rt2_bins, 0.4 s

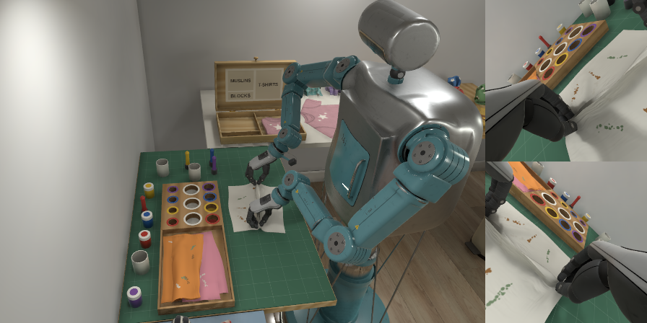R 338 -258 802, 3 0 -100, 100 -5 3, 1, tips 15 41 123, 21 56 124, 4 57 124. L 366 -64 776, 0 0 -100, -99 10 0, 1, tips 15 -39 124, 21 -54 125, 4 -56 125. Base. Camera 598 814 1696, -15 -80 -59, -99 15 4

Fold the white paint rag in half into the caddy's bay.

0 128 128 128 128 128 128 255 128 128 128 128 128 128 128 128 128 128 128 138 128 128 128 255 128 128 128 128 128 128 128 128 128 128 128 128
